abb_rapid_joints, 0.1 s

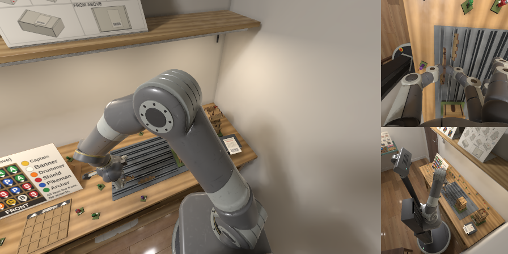R joints -44 31 25 108 -32 52 47, 285 471 955, 1 1 -100, 95 31 1, 0, tips 0 -13 175, 30 112 167, 0 9 177, -30 112 167. Torso joints 781. Base. Camera 16 151 1646, 64 -5 -77, -8 -100 0
MoveAbsJ [-44.1,30.7,25.2,107.9,-32.0,52.2,47.1], vmax, fine, tool0;
g_MoveTo 0.0;
Set_thumb [0.0,-13.3,175.3];
Set_index [30.3,111.9,167.2];
Set_middle [0.0,9.2,177.5];
Set_ring [-30.3,111.6,167.3];
Set_torso [781.0];
Set_base [0.0,0.0,0.0];

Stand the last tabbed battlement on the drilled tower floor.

MoveAbsJ [-37.8,25.2,26.0,111.6,-30.1,53.5,39.9], vmax, fine, tool0;
Set_thumb [0.0,-1.5,170.2];
Set_index [30.3,103.7,172.2];
Set_middle [0.0,-9.5,168.5];
Set_ring [-30.3,103.5,172.3];
